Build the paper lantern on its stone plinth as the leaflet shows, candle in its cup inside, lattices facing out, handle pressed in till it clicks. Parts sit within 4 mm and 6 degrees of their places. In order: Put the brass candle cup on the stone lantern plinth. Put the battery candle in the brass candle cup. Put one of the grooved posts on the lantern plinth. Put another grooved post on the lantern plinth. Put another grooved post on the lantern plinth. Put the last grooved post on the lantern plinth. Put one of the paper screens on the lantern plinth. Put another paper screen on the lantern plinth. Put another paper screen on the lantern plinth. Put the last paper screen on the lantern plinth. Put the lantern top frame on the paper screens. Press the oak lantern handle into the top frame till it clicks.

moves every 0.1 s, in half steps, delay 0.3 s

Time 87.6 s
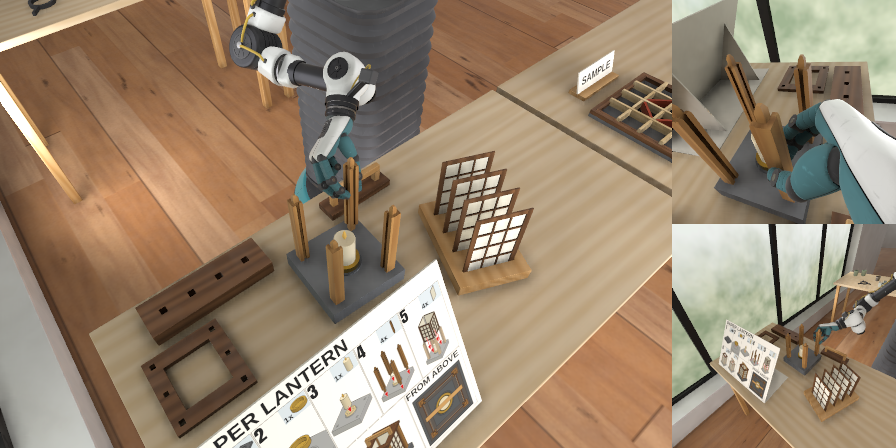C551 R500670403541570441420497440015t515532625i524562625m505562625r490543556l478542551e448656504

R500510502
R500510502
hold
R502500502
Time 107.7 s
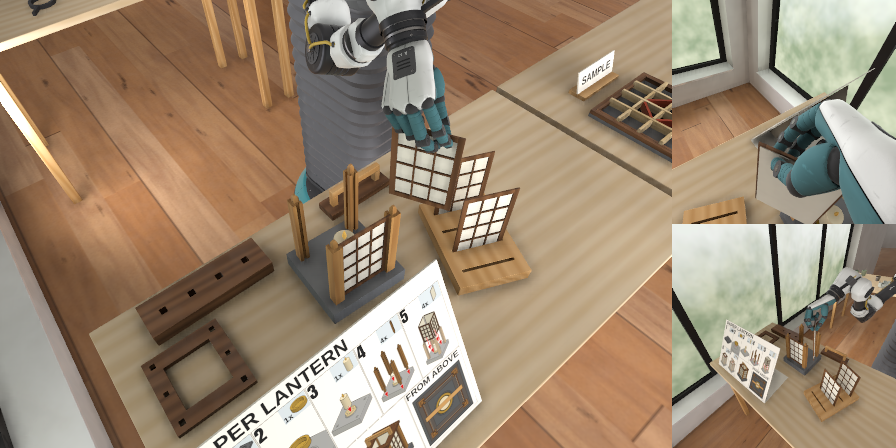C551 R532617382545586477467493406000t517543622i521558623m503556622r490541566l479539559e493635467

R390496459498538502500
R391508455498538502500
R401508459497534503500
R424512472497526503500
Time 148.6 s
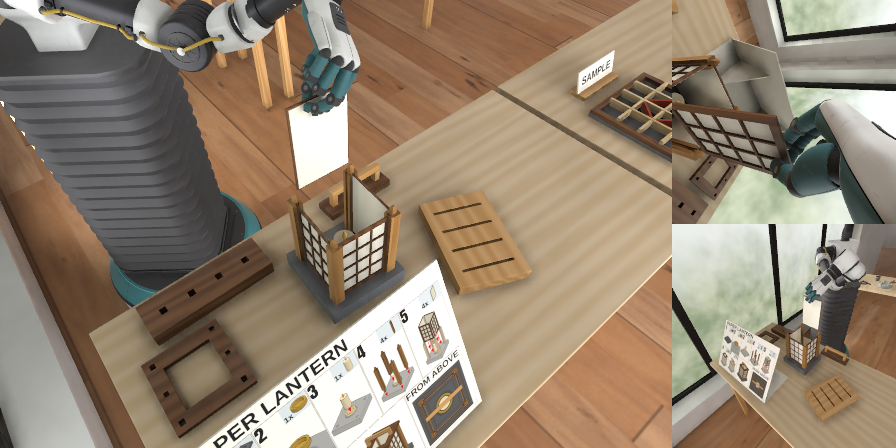C551 R485612392448577464566509425000t517541623i521557624m505555621r490541566l479539559e431613446

hold
R497498503
R497500505502498500500
R495504505
R497506503
R497510503
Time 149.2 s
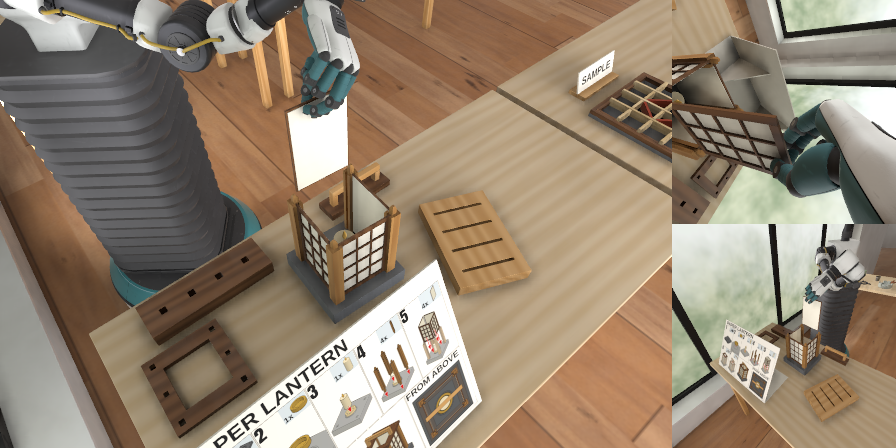C551 R485612392448577464565509424000t517541623i521557624m505555621r490541566l479539559e431613446

R498510502
R497510503
R497508503
R497508503
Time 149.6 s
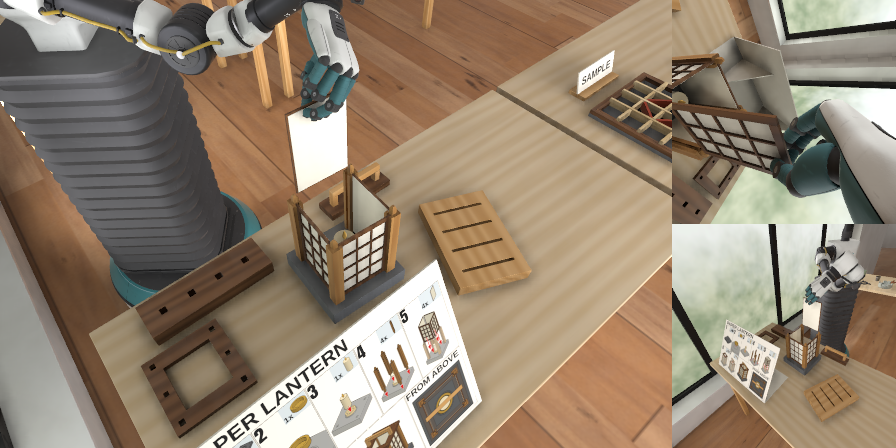C551 R485614393448577464565509425000t517541623i521557624m505555621r490541566l479539559e431615446

R498508502
R498508502
R497508503
R497510503
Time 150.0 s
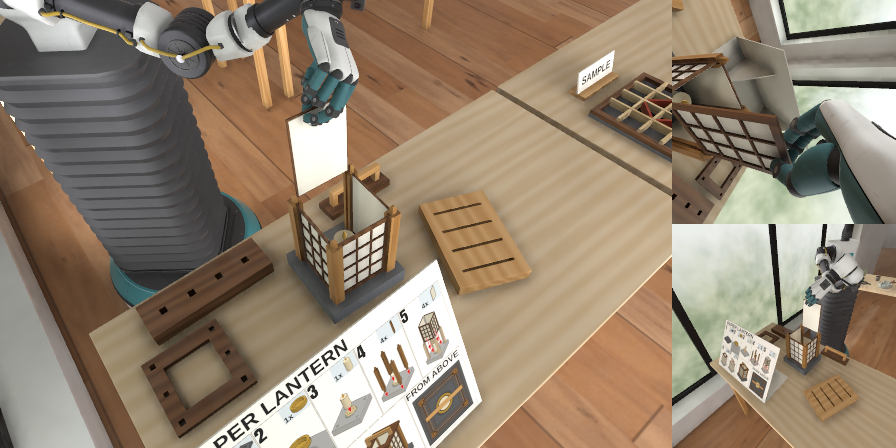C551 R485616393448577464566509425000t517541623i521557624m505555621r490541566l479539559e430617446

R496510501
R498508500
R498504502
hold
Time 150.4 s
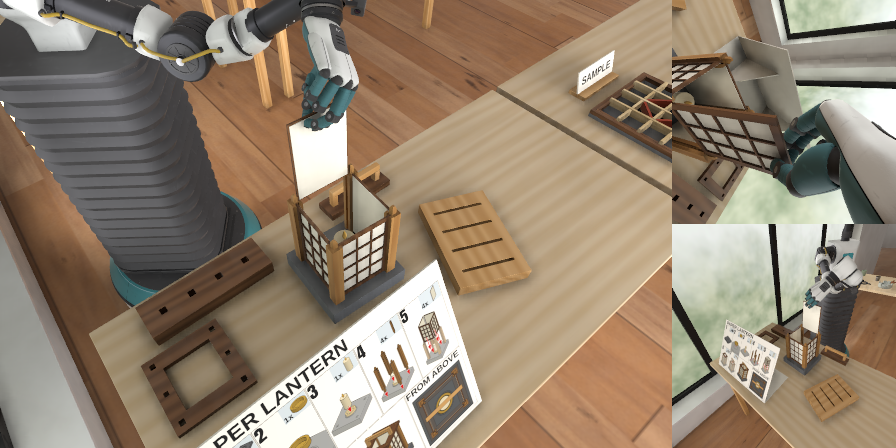C551 R485619393448577464565509425000t517541623i521557624m505555621r490541566l479539559e430618446

hold
hold
R496522501
R496550501
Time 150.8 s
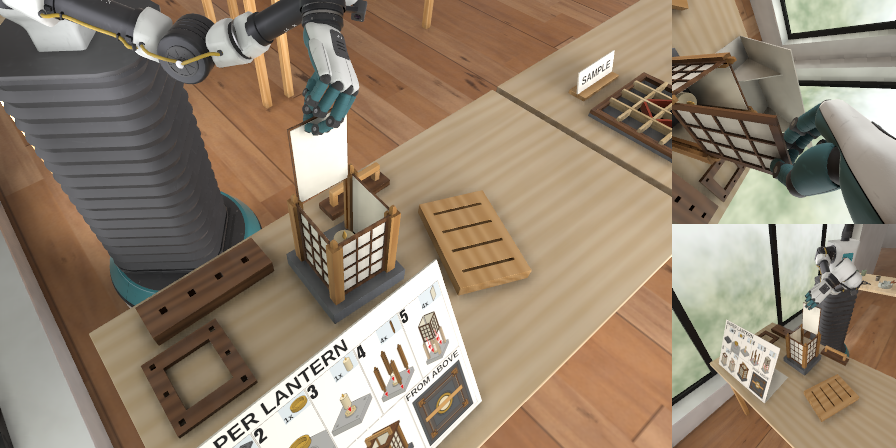C551 R485621393448577464565509425000t517541623i521557624m505555621r490541566l479539559e429619446

R496574501
R498576502
R498580502
R497580503
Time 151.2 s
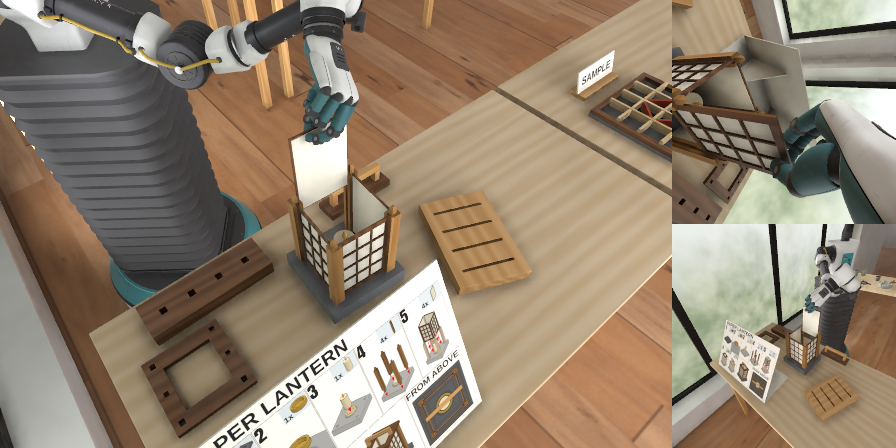C551 R485627393448577464566509425000t517541623i521557624m505555621r490541566l479539559e428622446

R497580503
R497578503
R498570502
R498560502
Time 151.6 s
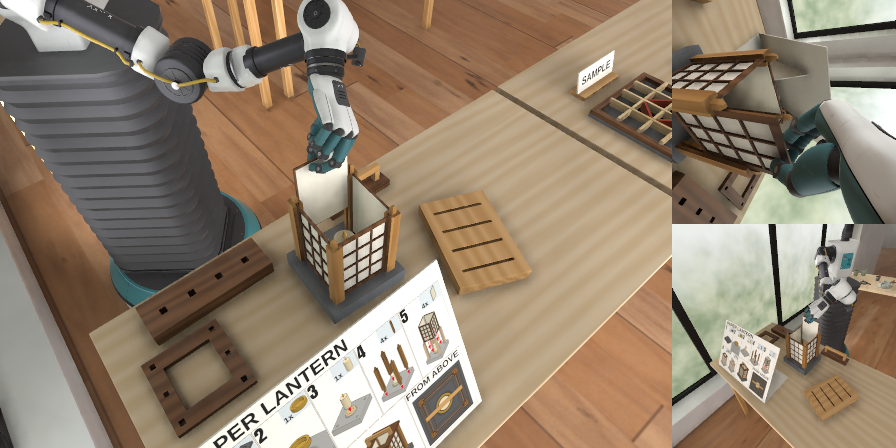C551 R485643392448577464565509425000t517541623i521557624m505555621r490541566l479539559e424630446

R498544502
R497528503
R497512503
hold
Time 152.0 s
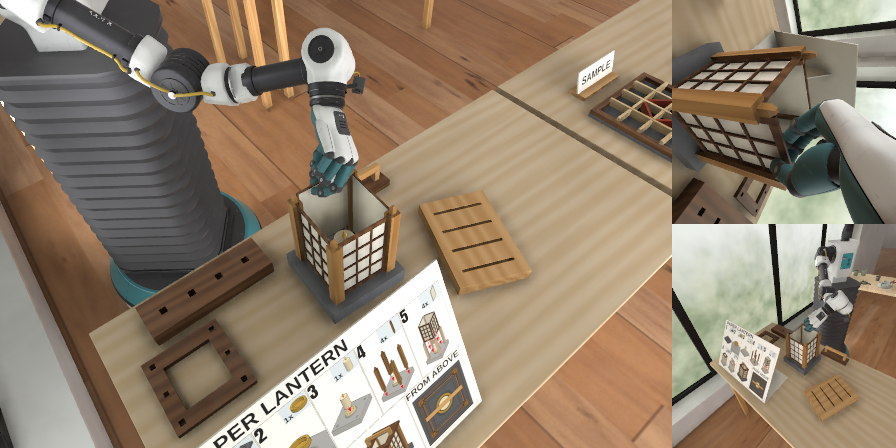C551 R485657392448577464565509425000t517541623i521557624m505555621r490541566l479539559e420636447

R498498502
hold
hold
Rt501506498i500497499m500498499
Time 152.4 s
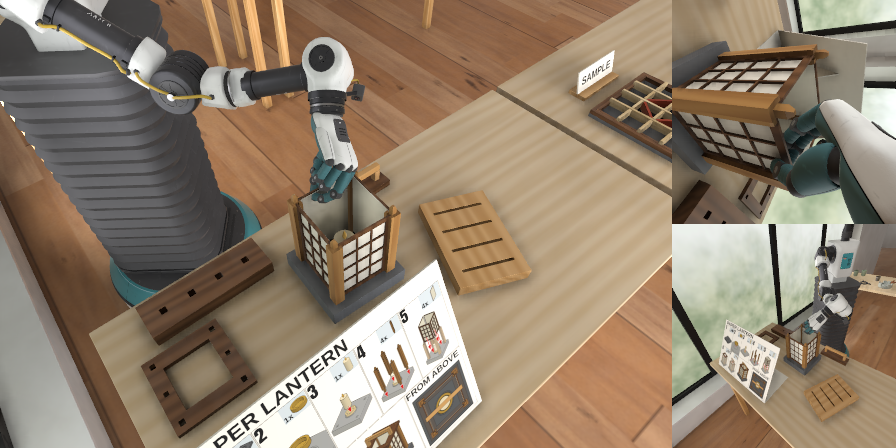C551 R485660393448577464565509425000t516541623i521557624m505555621r490541566l479539559e419638447

Rt501500500i500499500m500499500
Rt500498500i500502500m500502500
Rt500496500i500504500m500504500
Rt499486501i500513501m500513502
Rt499480501i501518501m501518503
Rt499483501i502512501m501514503
Ri502506501m501508502
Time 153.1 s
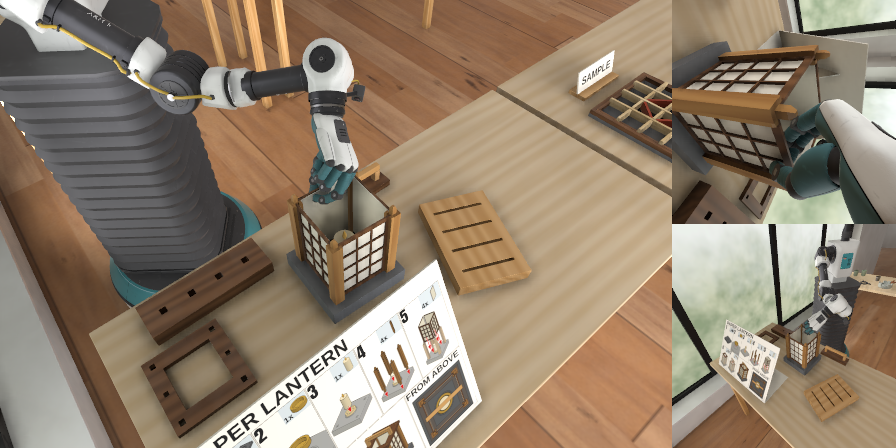C551 R485660393448577464565509425006t516538623i521560624m504558621r490541566l479539559e419638447

Rm501503501
hold
hold
hold
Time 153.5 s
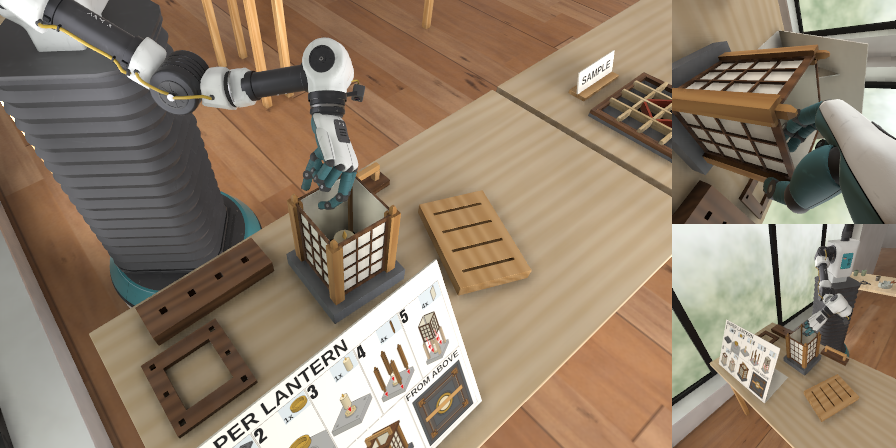C551 R485660393448577464565509425040t515519624i523574625m505574625r490541566l479539559e419638447

R498482502
R498456502
R494434493502502500500
R485426479503502497500
R471438451505502493500
R456456422505504487500
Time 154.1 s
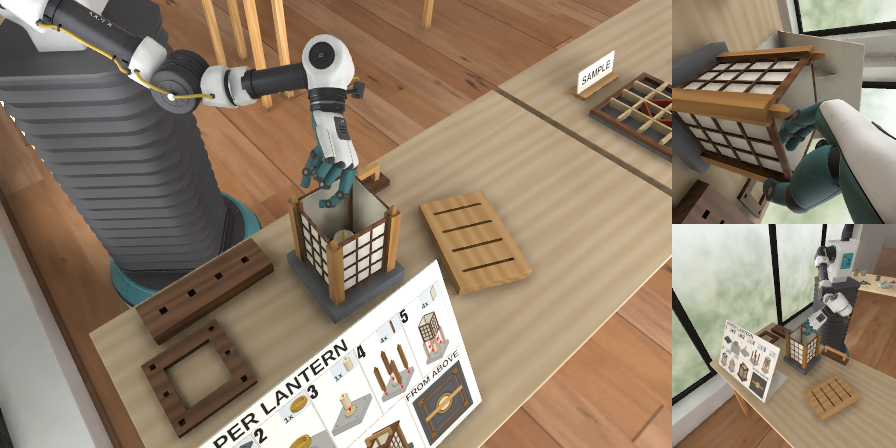C551 R485657393448577464566509425041t515519624i523575626m506575625r490541566l479539559e420637447

R445490400509504484500
R446524397512504481500
R451554400512502481500
R459568407512502481500
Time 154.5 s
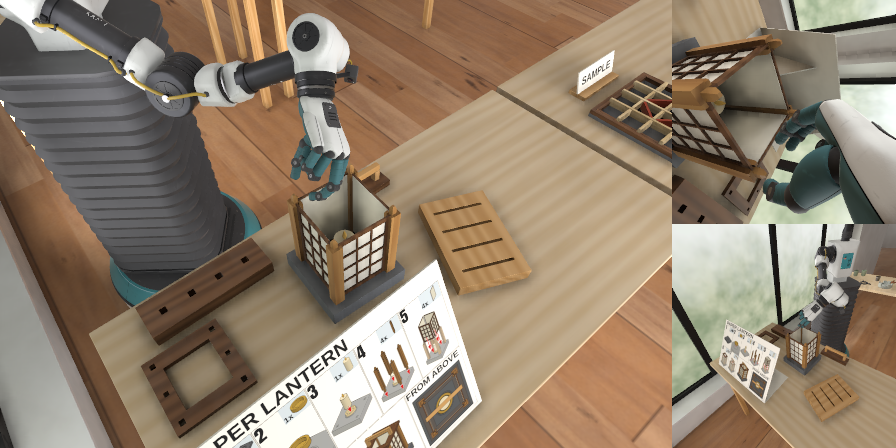C551 R481646384451581467565508424041t515519624i523575626m506575625r490541566l479539559e419635439

R465574409512500481500
R467574407512500481500
R464572405512500479500
R458570403512502479500
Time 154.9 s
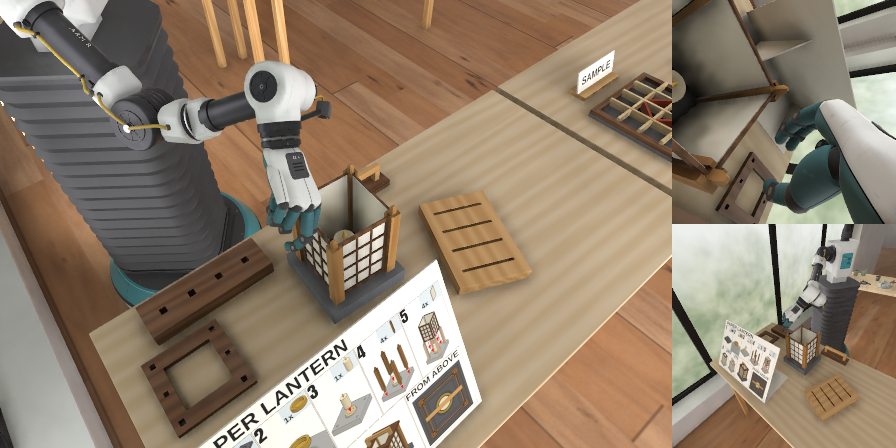C551 R472655365461588475564507424041t515519624i523575626m506575625r490541566l479539559e406640422

R448566405514502478500
R441562409514504478500
R433560412513504477500
R426560416513504477500
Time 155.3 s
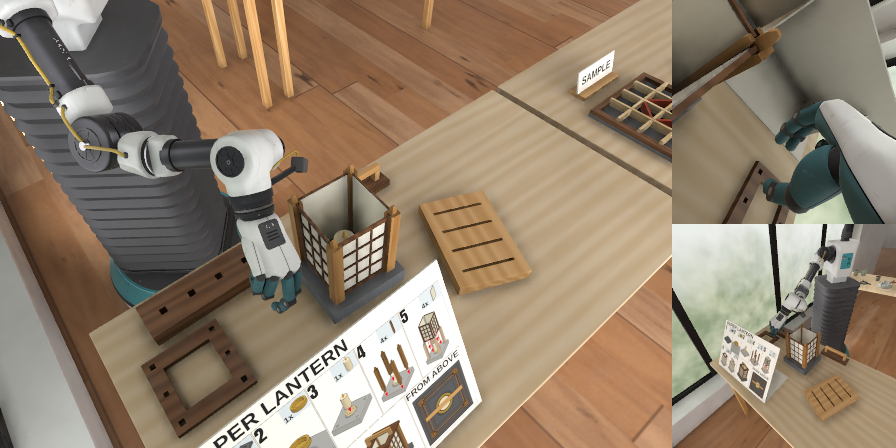C551 R466671346473595483565505424041t515519624i523575626m506575625r490541566l479539559e392640408

R423556421514504478500
R422554427514506478500
R434550443510506481500
R453544463505504487500
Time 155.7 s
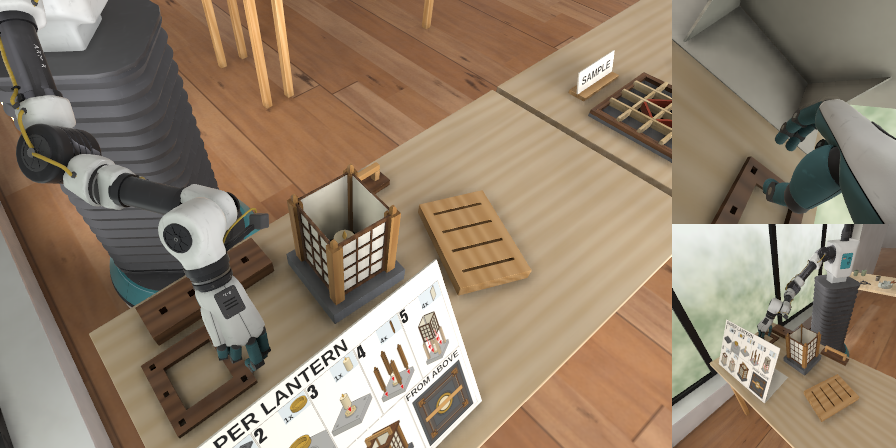C551 R454684329487599492563503423041t515519624i523575626m506575625r490541566l479539559e377635396

R473530481503502493500
R488516494
hold
R499496504
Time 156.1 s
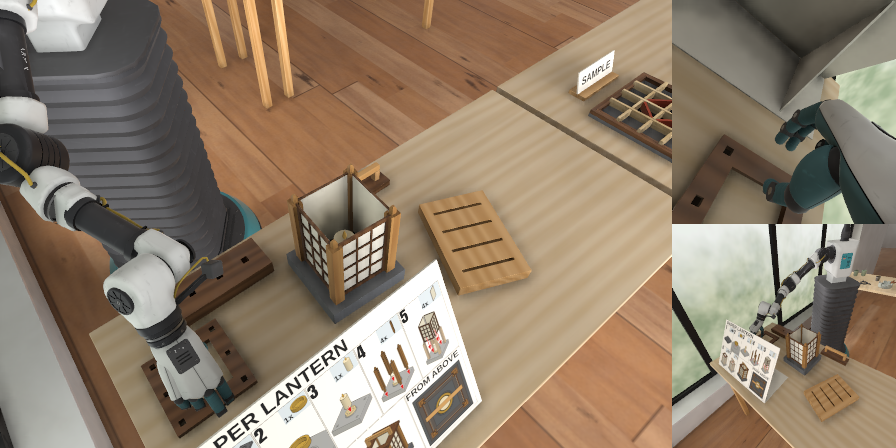C551 R442694317499600500561501421041t515519624i523575626m506575625r490541566l479539559e369632392

hold
hold
hold
hold
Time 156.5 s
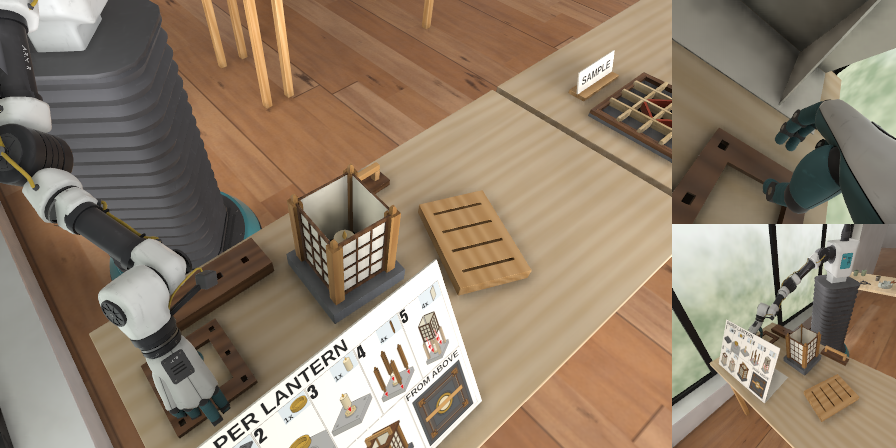C551 R440697316500600501561501420041t515519624i523575626m506575625r490541566l479539559e370632392

R497494505
hold
R497494505
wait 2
R497514505
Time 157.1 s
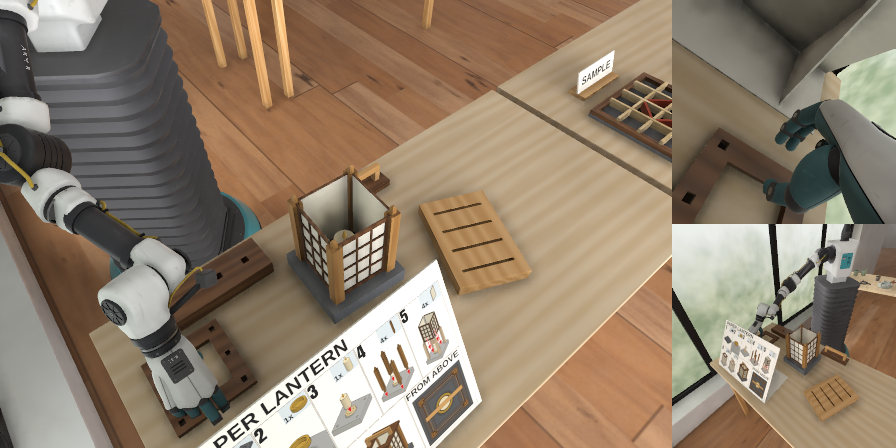C551 R440697316499600500561501420041t515519624i523575626m506575625r490541566l479539559e369632392

R497532507500500498500
R497542507
R497534505
R497516505
R497504507
hold
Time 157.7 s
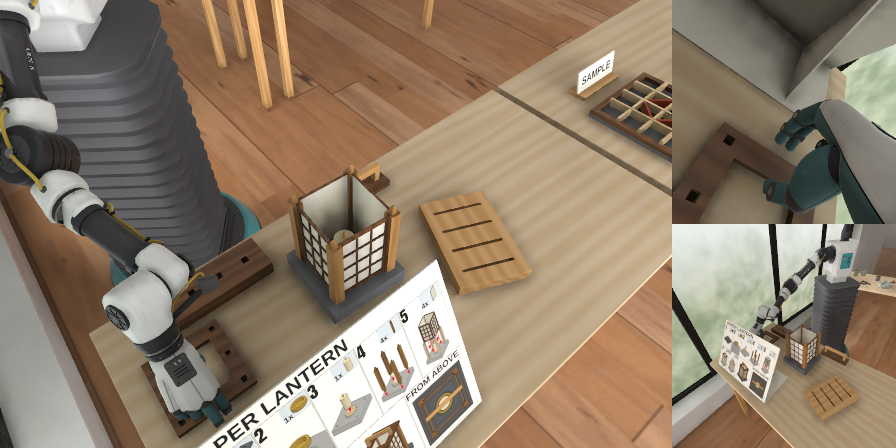C551 R440702316500600501561500420041t515519624i523575626m506575625r490541566l479539559e372635395

hold
hold
Rt500505500i501494500m500495500
hold
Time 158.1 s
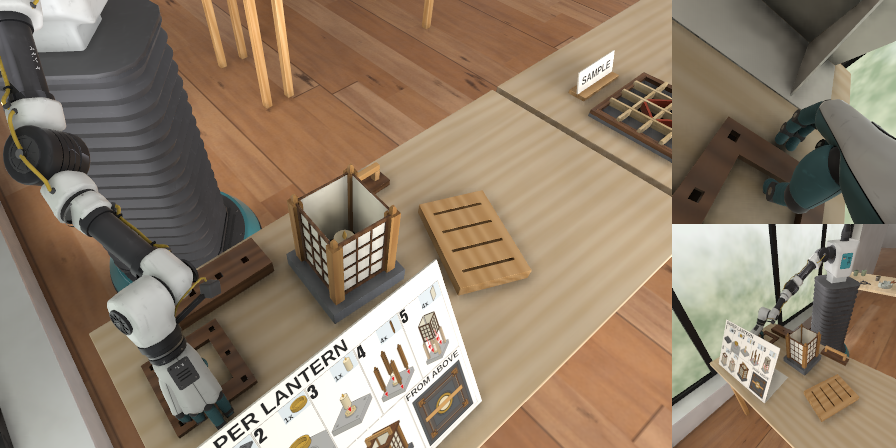C551 R440705316500600500561500421041t515519624i523575626m506575625r490541566l479539559e374636396

Rt500505500i500494499
Rt500504500i500494499m500495500
Rt500503500i500494500
Rt499500500i500496500m500496500
Rt500498500i500502500m500495500
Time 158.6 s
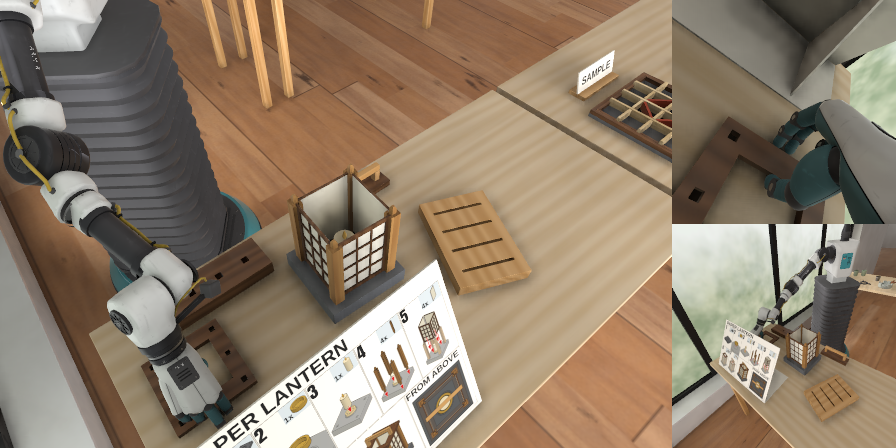C551 R440705316500600500561500420031t515523624i524568625m506570625r490541566l479539559e374636396

Rm500495500
Rt500505499i499497499m500499499
Rt501518496i499490498m500495497r500500498l500500498
Rt502528492i498485496m500491495r500500497
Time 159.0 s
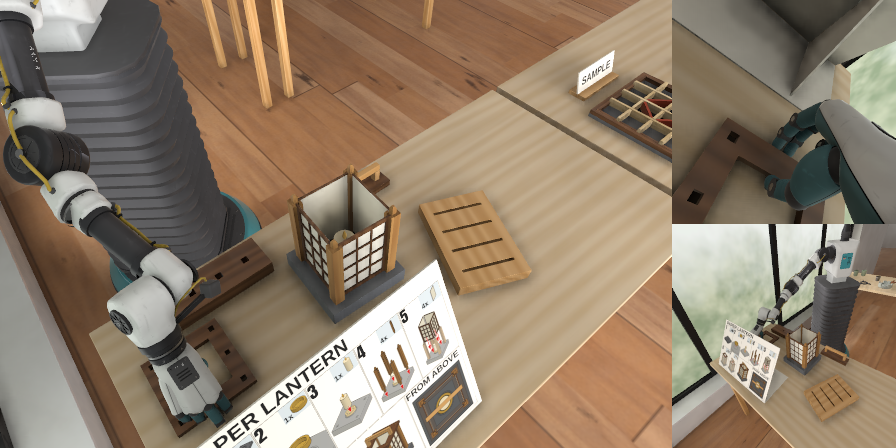C551 R440705316500600500561500420029t515522624i524567625m506565626r490541566l479539559e374636396

Rt503529491i498486496m499488495l500500497
R499492504i498486496m499487495r500500497
R503472505r500500497l501501498
R514446509l501501498
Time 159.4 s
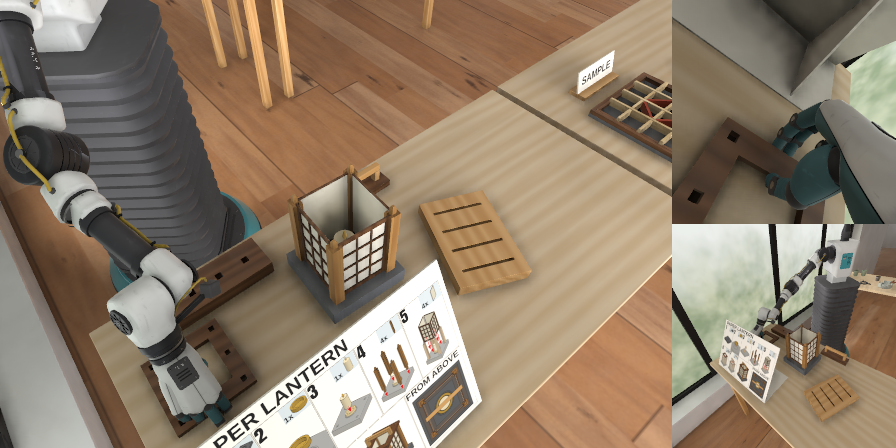C551 R440705316500600500561500420025t515525624i524565625m506565625r490540564l479540558e374636396

R535422519498498500500r500500497l501501498
R556412529
R569404536t503528490m500488495r500501497l500500498
R574400539500498502500
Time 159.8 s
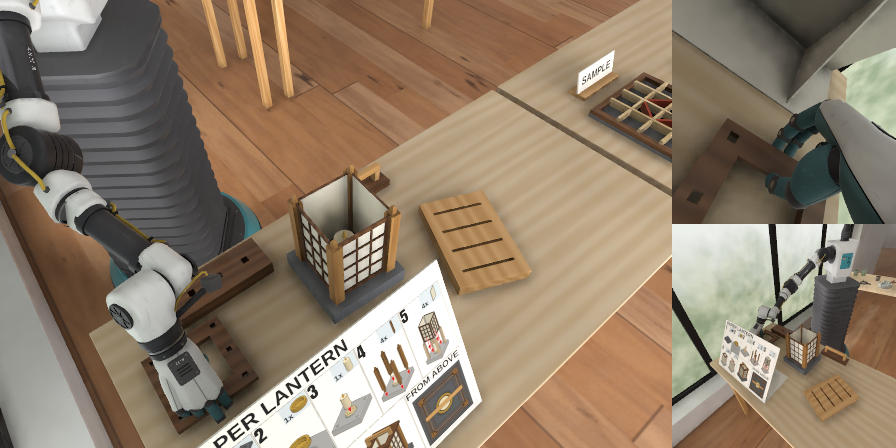C551 R442699317500600500561500421024t515525624i524564625m506564625r490540561l479540555e372635394

R570400540r500501498l500500498
R565398541500500500500
R561394542500502500500i498486495r499501498l500501499
R555394545502504500500
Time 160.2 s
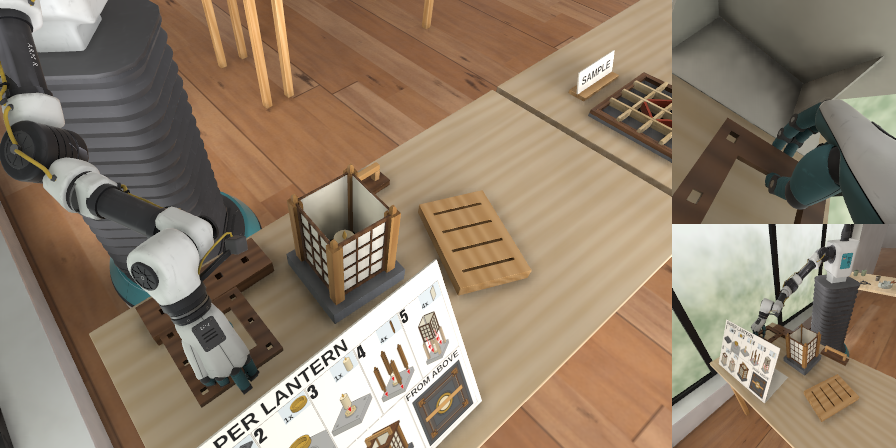C551 R456682323500600500562500421024t515525624i524564625m506565625r490541558l479541553e376632394

R551394546502504500500
R550394550502504498500
R554402558502504498500
R562412564502504500500
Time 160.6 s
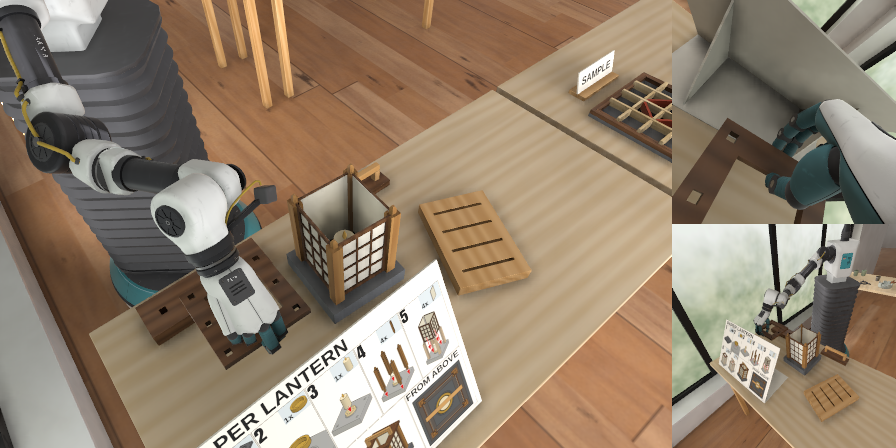C551 R468662330500600500560500420024t515525624i524564625m506564625r490542556l478541551e387629396

R572434576500504500500
R578458585
R582482592
R580494591500500502500
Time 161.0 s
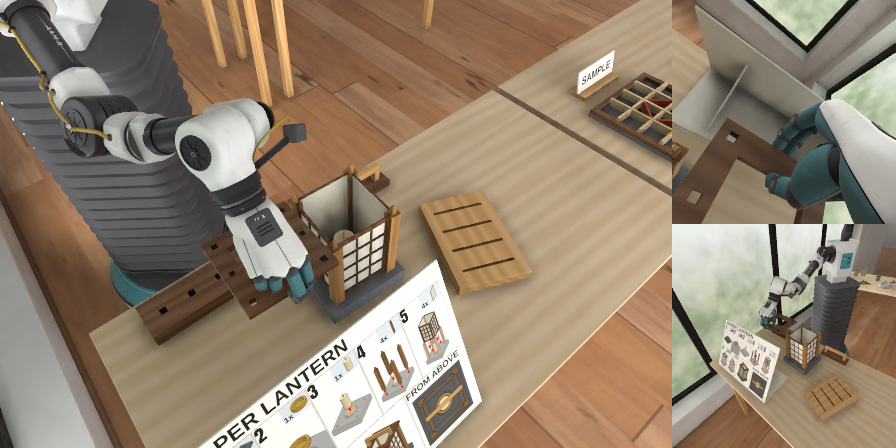C551 R479645341501600501558500419024t515525624i524564625m506564625r490542556l478542551e400625402

R575504588
R567508581
R551516562498500500500
R530522542
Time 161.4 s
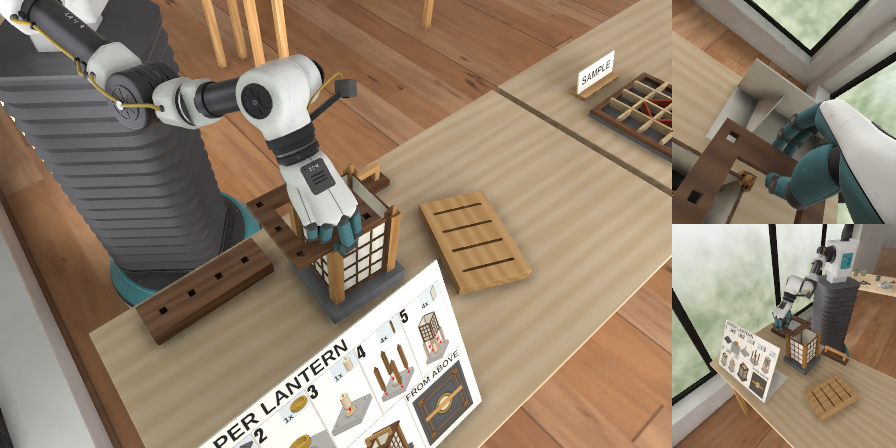C551 R496642358500600500557500418024t515525624i524564625m506564625r490542556l478542551e415621416

R511516520
hold
hold
hold
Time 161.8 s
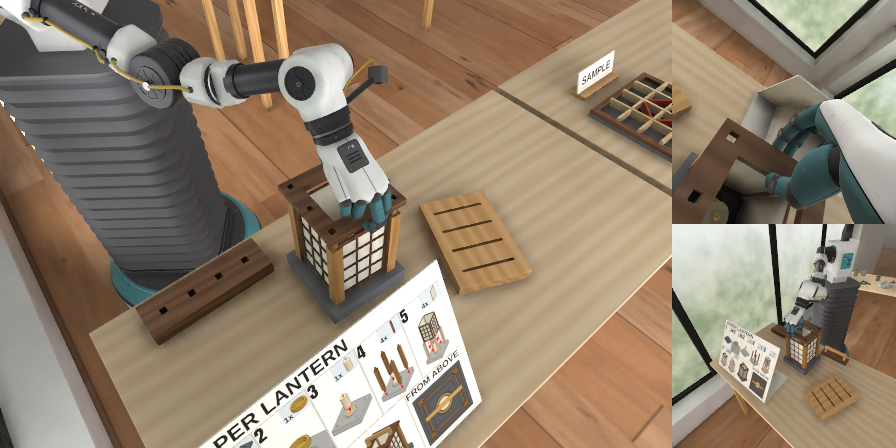C551 R506646369500600499557500418024t515525624i524564625m506564625r490542556l478542551e423618426

hold
hold
R497496503
hold
hold
Rm499489496r500501500l500500499
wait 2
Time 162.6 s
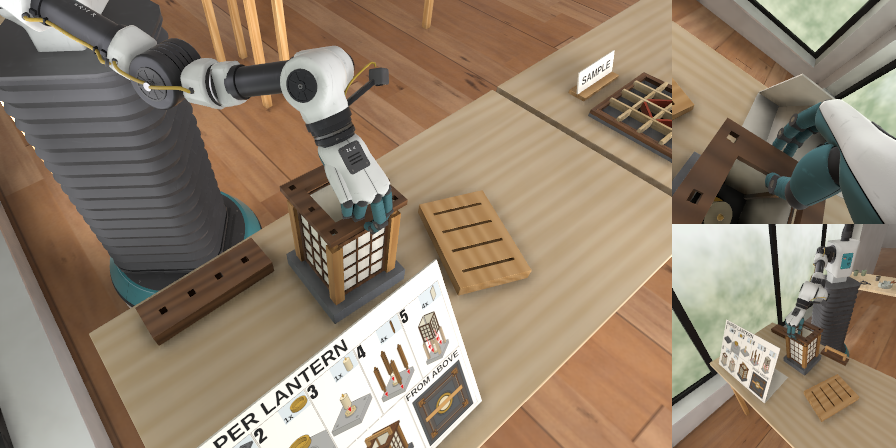C551 R506647369500600500557500418024t515525624i524564625m506564625r490542556l478542551e423619427

R496496501504500499500
R496500499508502500500
R496504499508502500500
R496506501
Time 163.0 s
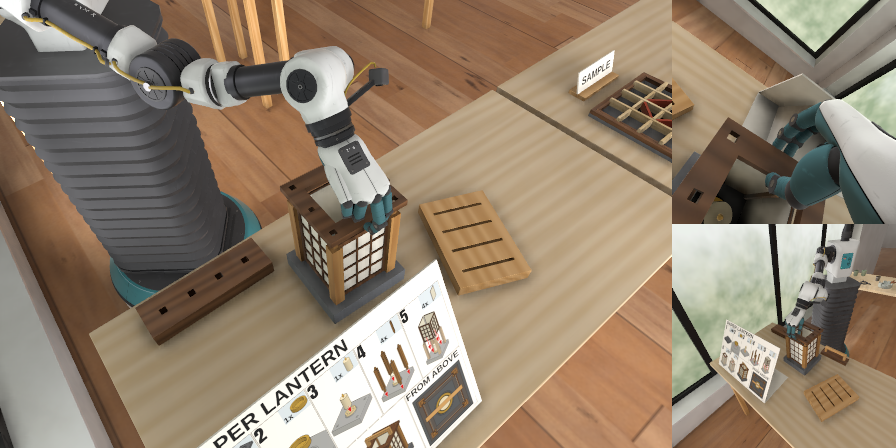C551 R506647369500600500557500418024t515525624i523564625m506565625r490543556l478542551e423619427

R497506503
R497506503
R497508503
R495510503
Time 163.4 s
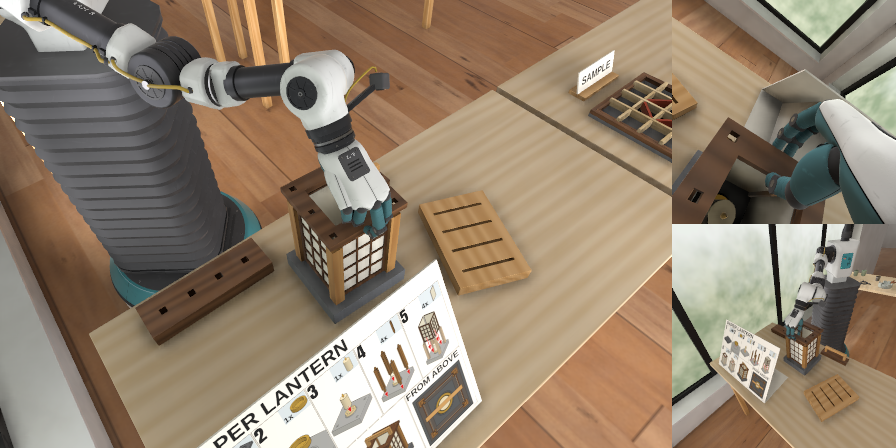C551 R506648368500600504557503418024t515525624i523564625m506565625r490543556l478542551e423617426

R497508503
R497508503
R497506503
hold
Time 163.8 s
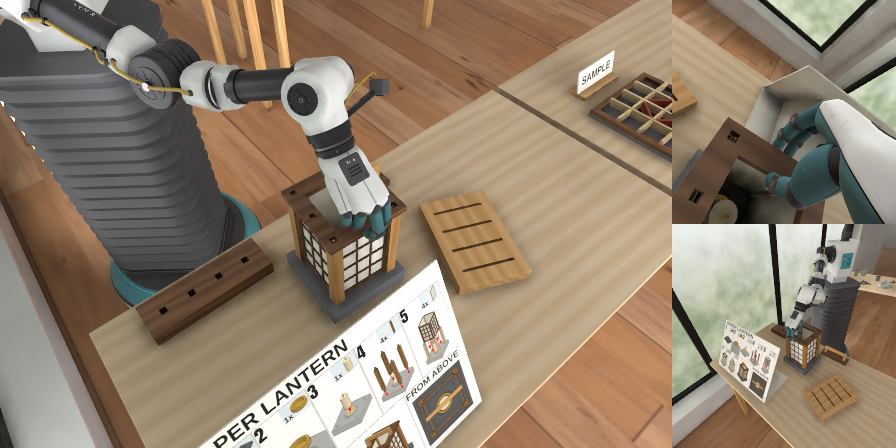C551 R506651369500600504557503418024t515525624i523564625m506565625r490543556l478542551e423618426

R497498503
hold
hold
Rt501518495i499490497m500493497
